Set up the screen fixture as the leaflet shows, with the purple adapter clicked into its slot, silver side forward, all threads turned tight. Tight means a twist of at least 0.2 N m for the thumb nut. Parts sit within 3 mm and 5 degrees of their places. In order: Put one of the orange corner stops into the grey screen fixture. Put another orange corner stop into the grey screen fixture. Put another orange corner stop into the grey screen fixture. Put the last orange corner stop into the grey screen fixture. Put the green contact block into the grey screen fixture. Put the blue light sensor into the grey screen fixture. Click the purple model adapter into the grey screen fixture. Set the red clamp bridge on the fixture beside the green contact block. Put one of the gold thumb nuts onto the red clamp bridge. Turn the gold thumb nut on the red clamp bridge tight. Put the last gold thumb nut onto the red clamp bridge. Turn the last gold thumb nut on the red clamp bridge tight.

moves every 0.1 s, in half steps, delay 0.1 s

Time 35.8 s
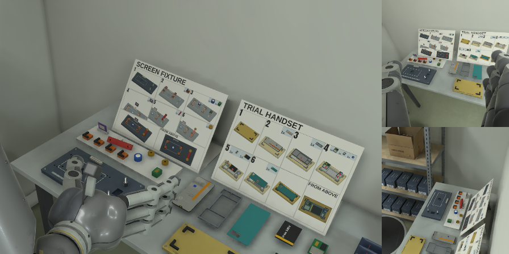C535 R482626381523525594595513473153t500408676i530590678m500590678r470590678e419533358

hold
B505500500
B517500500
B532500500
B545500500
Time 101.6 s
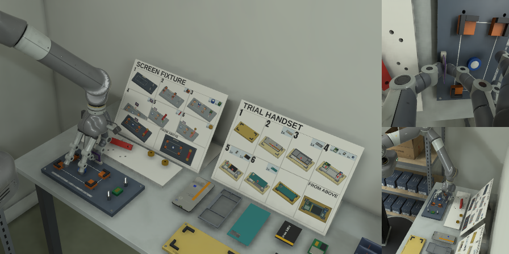C535 R436730522494599490445489417000t500487675i530595676m500508678r470604673e371599495

R500496500t500498500m500502500
R500492500t500497500m500503499
R500488498t500492500i500508496m500509499r500505496
R500480498t500483500i500519490m500519500r500512491
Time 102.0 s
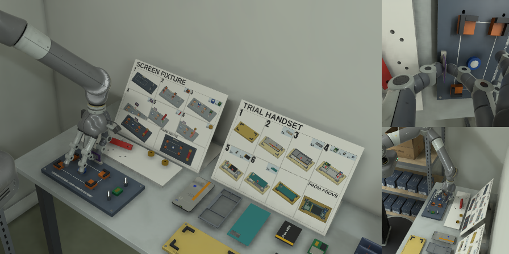C535 R436729522494599490445489417005t500483675i530595676m500512678r470604673e371598495

R502472500500498500500t500477501i500520488m500524501r500510493
R505466507504488499500t500473501i500517488m500526501r500517487
R508464512511476498500t500472500i500512491m500526500r500513490
R511468516513466496500t500471500i500508494m500527500r500508494
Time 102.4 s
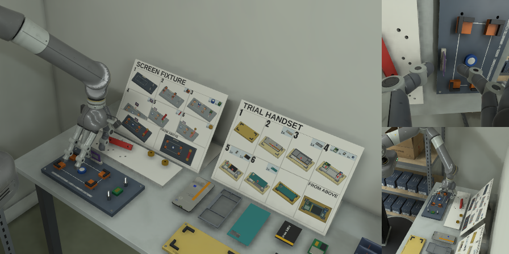C535 R437723523495600492448490415050t500463676i530616664m500535678r470613667e370594494

R515476519515458495500t500474499i500504496m500526499r500505496
R514484521518454491500r500505496
R516488521518454489500i500502498e508470489
R514490523516454489500m500503500
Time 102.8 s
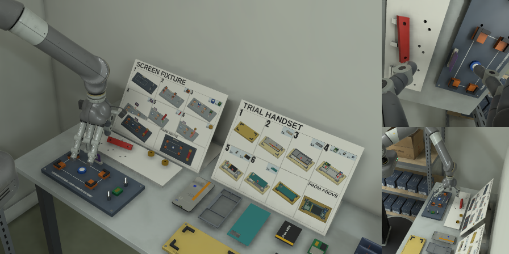C535 R440718528501600504481505402114t500431676i530620661m500568678r470623659e373584491

R516494523515454486500
R516496523515454486500t500499500
R516498521513456484500
R516498523513456482500
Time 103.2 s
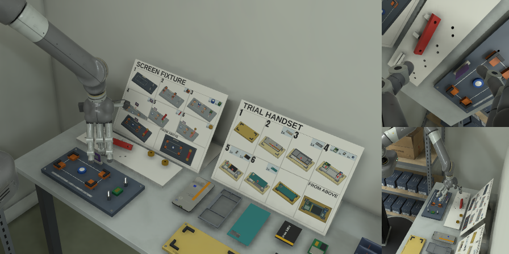C535 R444716532506599515513514402117t500429676i530623659m500569678r470624657e377579489

R514502523514456480500
R514504521512458480500
R515504519510458479500
R514506521510460479500e497514508
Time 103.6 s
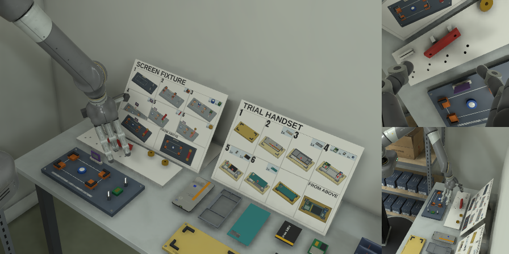C535 R448717538514595529551518416118t500429676i530623659m500569678r470625657e385574488

R514508521510460477500e465538516
R512510521510460477500e460544517
R512510521508464477500e463548515
R513512517508470479500
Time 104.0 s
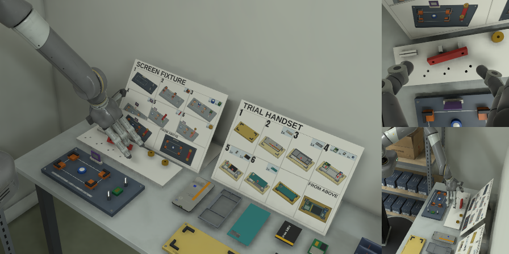C535 R451719543518590540576513437118t500429676i530623659m500569678r470625657e378583491

R511514516506472481500
R508516514505476483500
R506518511505482485500
R507516507504488489500
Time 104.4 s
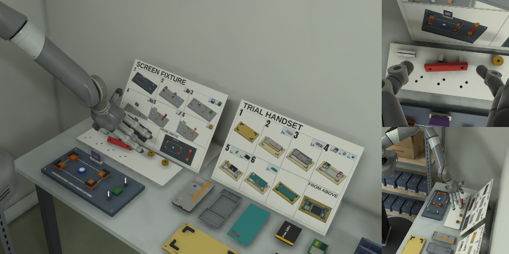C535 R453722547521585547589503454118t500429676i530623659m500569678r470625657e371593494

R501514504503494494500
R502510502
R500506500500498498500
R500502500
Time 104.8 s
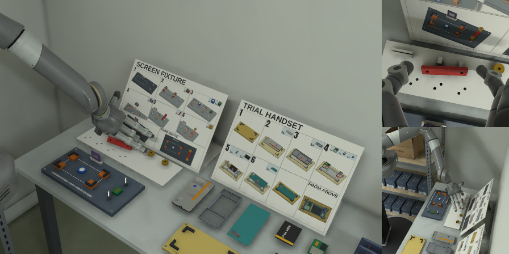C535 R454725548523584549591500458118t500429676i530623659m500569678r470625657e370598495

R500500500500500500500
hold
hold
R500512500
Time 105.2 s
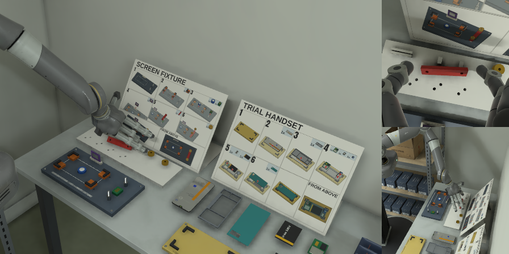C535 R454725548523584549591500458118t500429676i530623659m500569678r470625657e370598495

R500524500
R500534500
R500538500
R500528498502502500500
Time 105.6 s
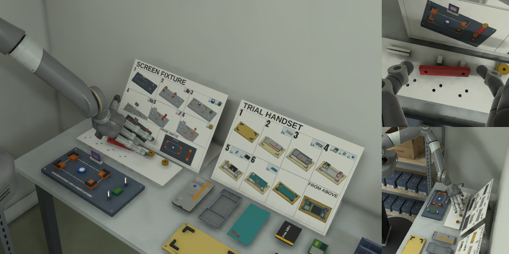C535 R454730548523584549591500458118t500429676i530623659m500569678r470625657e370604496

R500512500
R500504500
hold
hold
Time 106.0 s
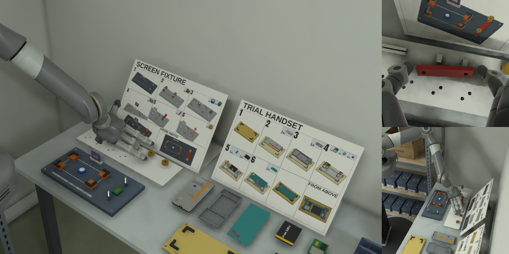C535 R454733548523584550591500458118t500429676i530623659m500569678r470625657e370606496

hold
Rt500506500i500502498m500495500
R500502500
Rm500495500
R500498498m500495500
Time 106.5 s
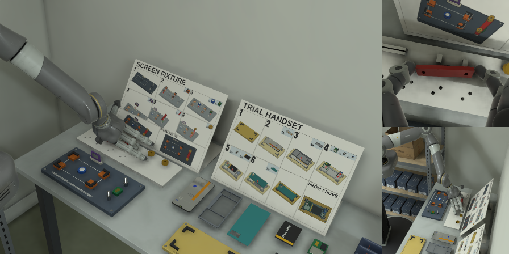C535 R454734548523584550591500458108t500433676i530622659m500565678r470625657e370606496

R500490498m500495500
R500482500t500502500m500495500
R501468496498496500500t500504500m500495500
R502454488492492497500t500502500i500502498
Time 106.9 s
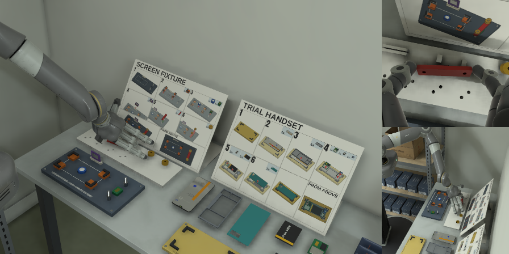C535 R454730547523584550591500459102t500435676i530622659m500560678r470625657e370603496

R504444468483484491500t500509501i500499500m500486500r500496503
R504442446474472485500t500515501i500496503m500477499r500493506
R506448426465458481500t500502500i500504496m500498500r500501499
R510456414457450478500t500500499m500498500
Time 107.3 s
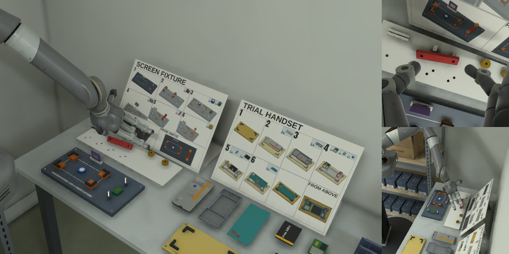C535 R455718536523589539597484480076t500444676i530616665m500543678r470620661e368589492

R511466406453446479500t500499499m500495500
R507474406450444483500t500503500i500507494m500495500r500502498
R509482406450444487500t500505500m500495500
R509490406451444491500t500505500m500495500
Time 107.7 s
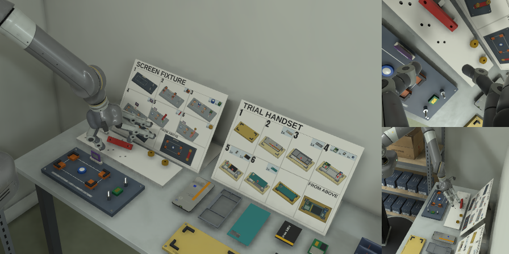C535 R457711515524596516592472529074t500444676i530622659m500541678r470624657e367580488

R512500405450444495500t500505500e498504502
R511510406452444497500t500505500m500495500e499516508
R508524414455448500500t500505500m500495500
R508536424461456503500t500505500m500495500
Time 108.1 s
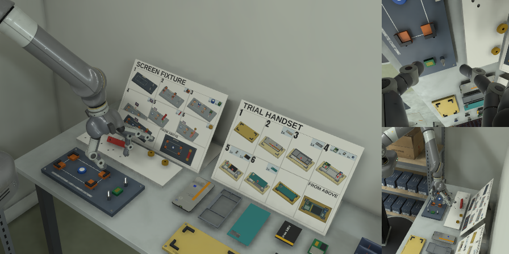C535 R459713495525597494569487571062t500450676i530624657m500535678r470624657e368581489

R506544446471468503500t500505500m500495500
R504546468481482503500t500505500m500495500
R501540486491492502500t500505500m500495500
R499528496t500505500m500495500
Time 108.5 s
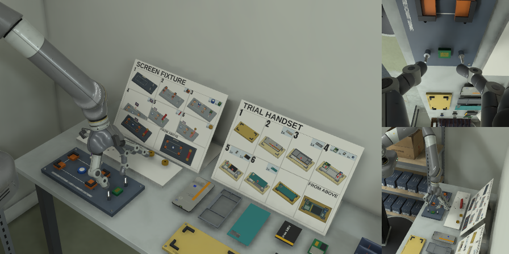C535 R460723487525595483556500583051t500455676i530624657m500529678r470624657e372588492

R500514498500500500500t500505500m500496500
R500506500t500505500m500496500
Rt500505500m500496500
Rt500505500m500496500
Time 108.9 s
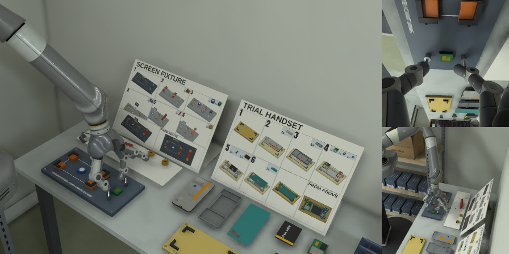C535 R459724487525595483556500583042t500459676i530624657m500524678r470624657e372589493

Rt500505500m500496500
Rt500505500m500496500
Rt500505500m500496500
Rt500505500m500496500
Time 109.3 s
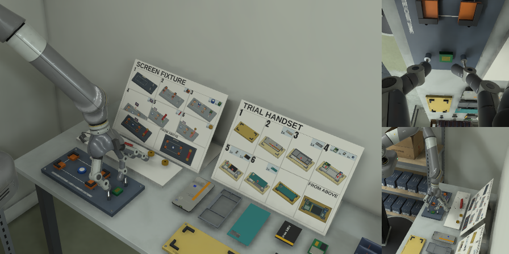C535 R459724487524595482556501583034t500462676i530624657m500519678r470624657e372590493

Rt500501500m500496500
R502502500t500504500m500513500
R502494500t500496500m500523500
R502486500t500485500m500529500e491494496
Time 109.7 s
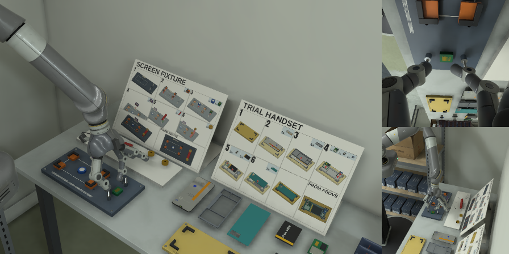C535 R459724487525595483556501583043t500462676i530624657m500528678r470624657e372589493

R501478504502502498500t500474499m500528500e487490494
R500474510505506497500t500473499m500527500e489484492
R498472522513514498500t500478500m500523500e490478490
R497470536519522497500t500487500e490476488
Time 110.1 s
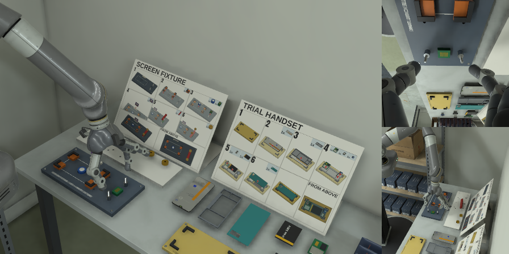C535 R459719489525596486561496579104t500435676i530624657m500562679r470624657e369586491

R496474546523530496500e490478488
R494478554527532497500e492482490
R496484556529532499500e493488493
R496488556528534501500
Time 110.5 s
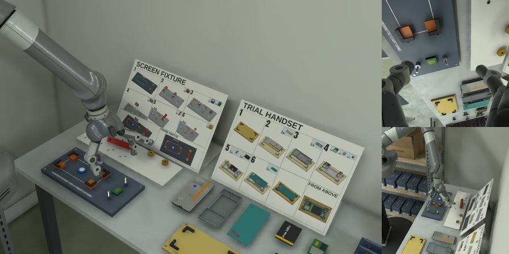C535 R458714501525597499577481560116t500430676i530624657m500569678r470624657e367582489

R494492554528534501500
R494494556528532503500
R494496556529532505500
R496498554529534505500
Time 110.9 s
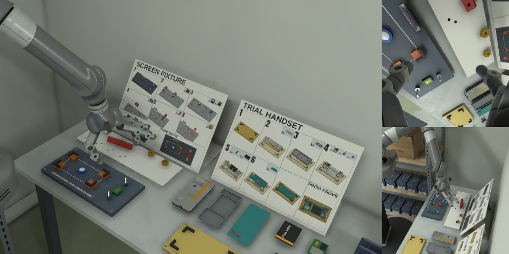C535 R457712513524596513590473533117t500429676i530624657m500569678r470624657e367581488

R496500552528534505500
R496502554527532507500
R494504556529532509500
R494506556528532511500e501516508
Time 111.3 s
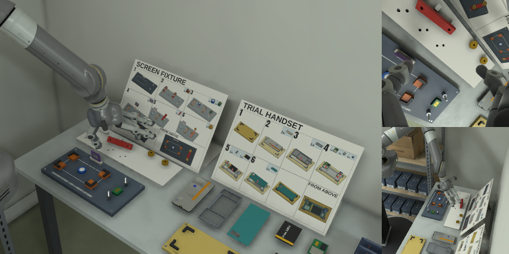C535 R456713526524593526597475503117t500429676i530624657m500569678r470624657e368582489

R496510554528530511500e498522510
R494512554528530511500
R495516548526528511500
R496518546524524513500
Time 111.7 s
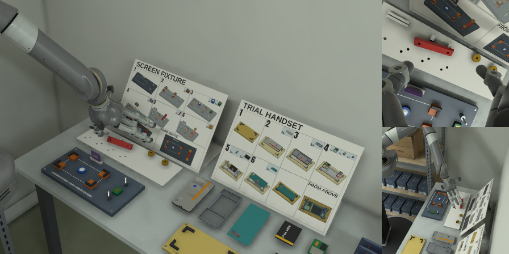C535 R455715538523589539596486476117t500429676i530624657m500569678r470625657e369587491

R497520540520520512500
R498522532517518509500
R497524526515514507500
R497524518511510506500
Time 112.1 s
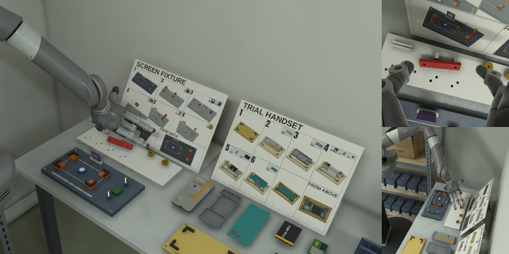C535 R454720545523586547592496462117t500429676i530624657m500569678r470624657e370591493

R498520512508506503500
R501518508
R499514504502502500500
R500510500
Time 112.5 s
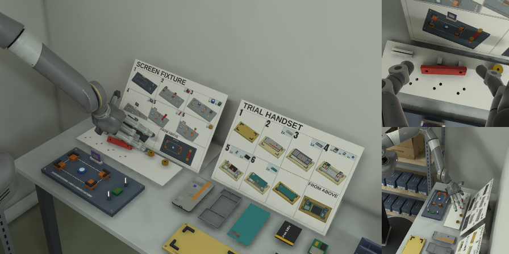C535 R454724548523584550591500458117t500429676i530624657m500569678r470625657e370597495

R500504500
R500502500
hold
hold
hold
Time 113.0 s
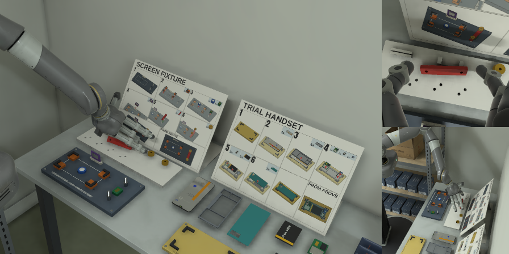C535 R454725548523584550591500458117t500429676i530624657m500569678r470625657e370598495

R500510500
R500522502500498500500
R500534502
R500538502
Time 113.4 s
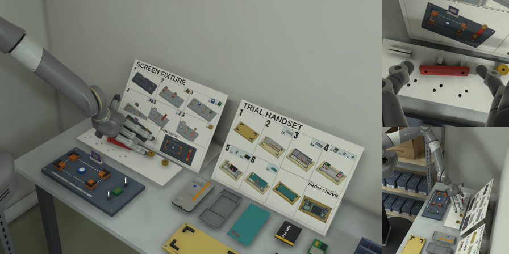C535 R454729548522584550591500458117t500429676i530624657m500569678r470625657e370602496

R500528500
R500514500500498498500
hold
hold
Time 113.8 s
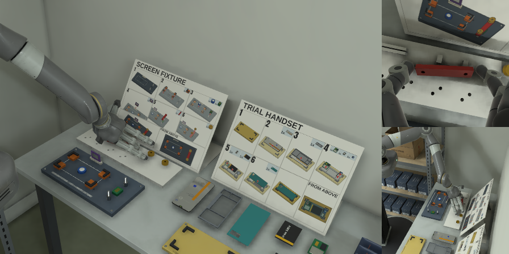C535 R454734548523584550591500459117t500429676i530624657m500569678r470625657e370606496

hold
Rt500506500m500497500
Rm500496500
Rm500496500
Rm500496500
R500500500m500496500
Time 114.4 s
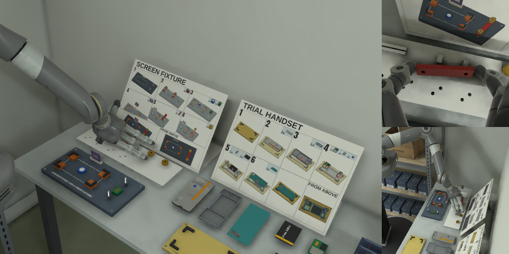C535 R454733548523584550591500459106t500434676i530624657m500563678r470625657e370606496

Rt500502500m500496500
Rt500503500m500495500
Rt500504500m500500499
Ri500499500m500492500r500498502
Rt500510500i500496504m500483500r500494505
R500498500t500514500i500492506m500474499r500493506
R500492500t500515500i500492506m500476499r500492506
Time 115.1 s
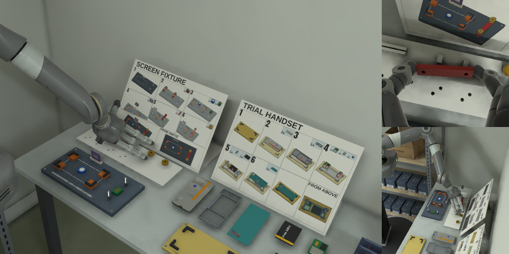C535 R454734548523584550591500459101t500436676i530620661m500560678r470621660e370606496

R500484500t500517500i500492506m500475498r500492506
R501468494498498500500i500492505r500492506
R501454486494494497500i500492505r500492505
R504444468486484489500i500492505r500492505
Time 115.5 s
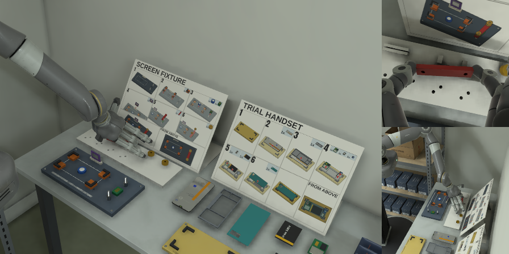C535 R454728547523584550592499460100t500436676i530609669m500559678r470611667e369600495

R506442446473472483500i500492505r500492505
R507448428463460481500i500492504r500492505
R510454414457450480500r500492504
R511464406453446479500t500518500i500496502r500494503
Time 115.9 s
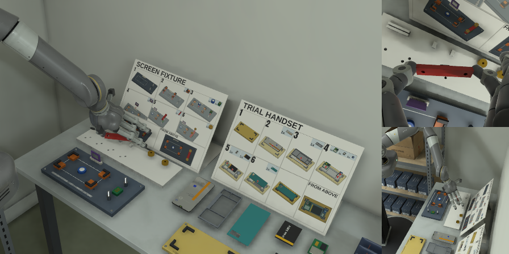C535 R455717534523590537597480486100t500436676i530599674m500559678r470601673e367587491

R510472404450444483500i500496502r500495502
R510482404450444487500
R512490405451444491500e495492495
R512500405450442493500
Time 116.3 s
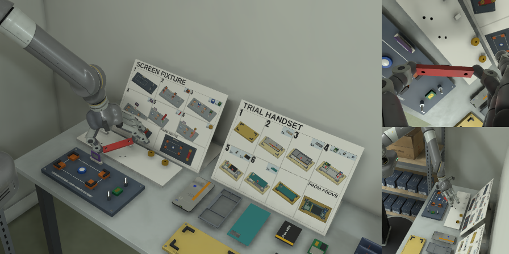C535 R457711513525596514589472536100t500436676i530595676m500560678r470596676e367580488

R509510406450444497500
R510522414455450502500
R510534425461456503500
R506544446471468503500
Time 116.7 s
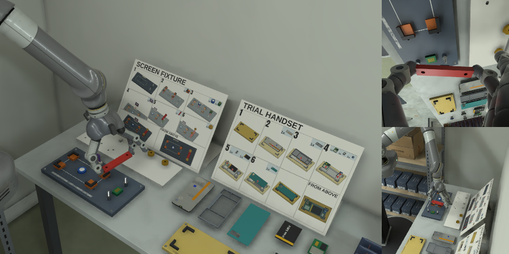C535 R459714493525596491566490575100t500436676i530595676m500560678r470595676e369583490

R502546468481480503500e507542520
R501538484
R501528494498498500500
R500516498
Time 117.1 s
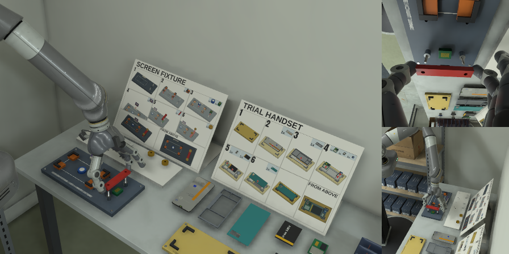C535 R460723487525595483555500583100t500436676i530595676m500560678r470595676e371590493

R500506500
hold
hold
hold
R498500500497500495500
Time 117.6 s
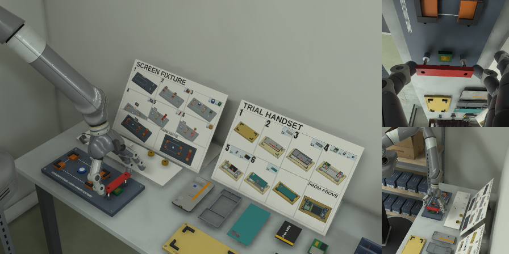C535 R460725487526595483555500583100t500436676i530595676m500560678r470595676e371590493

R498502502496498491500
R497502504497498493500
R498504500498500498500
R500508498
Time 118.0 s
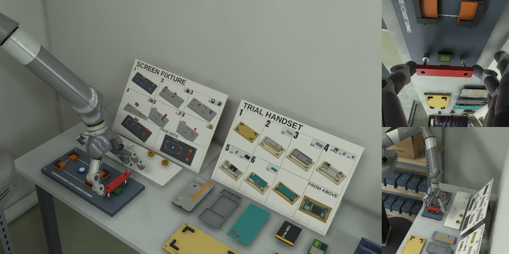C535 R460725487530594481555499584100t500436676i530595676m500560678r470595676e367594493

R500510500
R500510500
R500512500
R500512500
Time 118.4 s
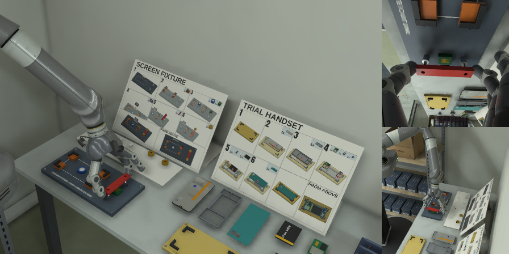C535 R460728487530594481555499584100t500436676i530595676m500560678r470595676e367596494

R500512500
R500514500
R500512500
R500506500
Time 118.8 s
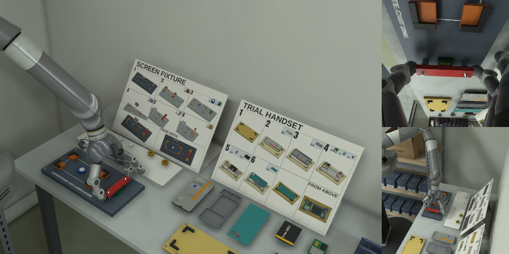C535 R460731487530594481555500584100t500436676i530595676m500560678r470595676e368598494

hold
R500500500
hold
Rt500513500m500481499
R500500500t500504500m500494500
R500502500t500499500m500501500
R500500500t500498500m500502500
R500498500t500497500m500503500
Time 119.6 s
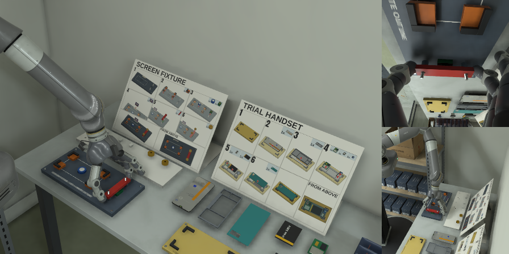C535 R460731487530594481555499584104t500435676i530595676m500562678r470595676e368598494

R500492500t500496501m500503500
R500484500
R500472500t500496500i500512493m500507500r500512494
R500460500t500497500i500517491m500507500r500517491e486478489
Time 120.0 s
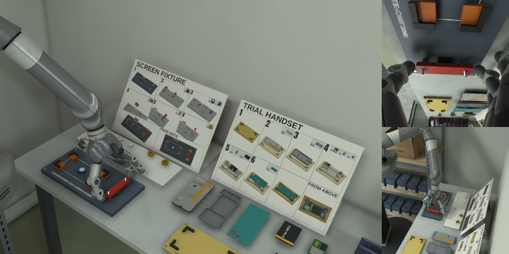C535 R460728487530594481555499584112t500431676i530597675m500566678r470598675e368595494

R500460498i500520488r500516490e484478489
R500466498t500498500i500516489r500516489
R500478500i500511491r500513490
R502488500i500508493r500509493
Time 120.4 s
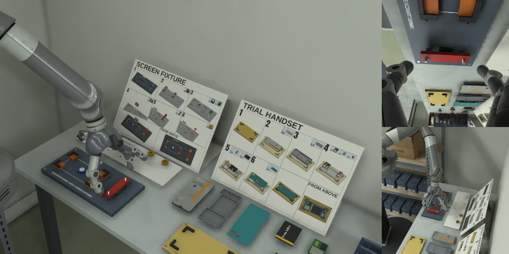C535 R460720487530594482555499584120t500427677i530619661m500571678r470621660e365590491

Rt500500499r500503497
Rr500504496
Rr500503497
Rt500499500i500501499r500504496
Rr500505496
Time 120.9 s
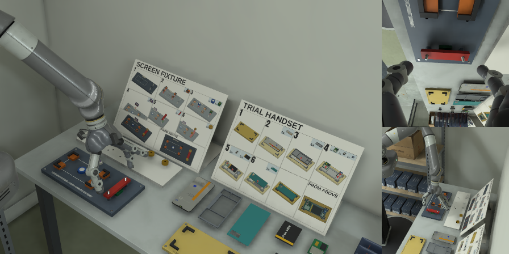C535 R460720487530594481555499584120t500428676i530624657m500571678r470621660e365590491

Rt500496501m500503501
Rt500492502m500509501r500503497
Rt500488502m500515501
Rt500484499m500515499
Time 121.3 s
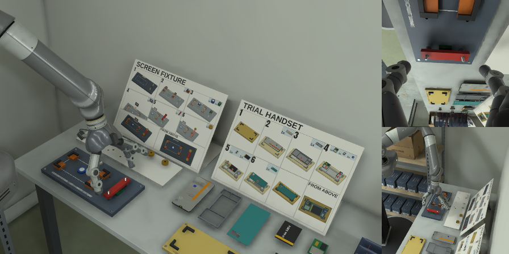C535 R460720487530594481555499584139t500419677i530624657m500581679r470625656e365590491

Rt500489499
Rr500499501
Rt500497499
Rm500501500
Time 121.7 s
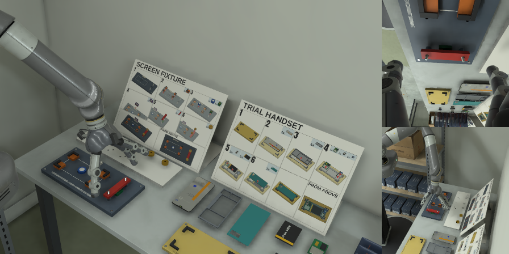C535 R460720487530594481555499584153t500408676i530624657m500590678r470625657e365590491

Rt500503499m500495500
R502494502500504500500t500512500m500487500
R503486507502508498500t500512500m500488500
R509484518508518499500t500511500m500489500
R515486527513530498500t500508500m500488500
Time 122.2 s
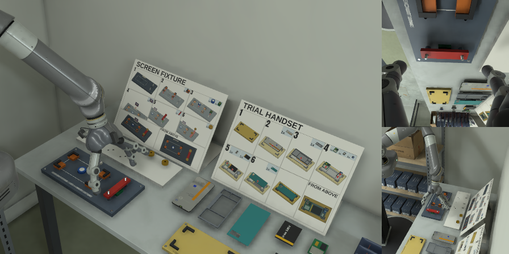C535 R460718488529594481559498581135t500419676i530624657m500577678r470624657e365590491

R522490537516544499500t500507500m500488500
R524494545520552500500t500506500m500488500
R527498550520558500500t500507499m500488500e519534516
R529500552520562500500t500507499m500488500e521540516
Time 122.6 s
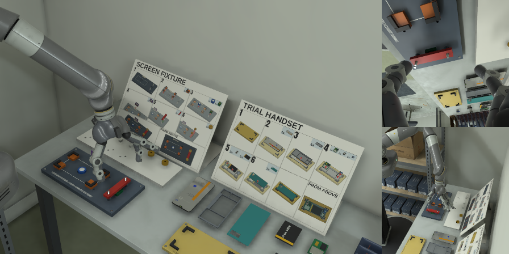C535 R464716495525596484580489560115t500426677i530625657m500564678r470624657e367593493

R529504554520562500500t500508499m500488500e530536516
R529506554520562502500t500509500m500488497e534534514
R529506554520564502500t500510500m500488492e536534513
R529508554518564503500t500510500m500487486e539534511
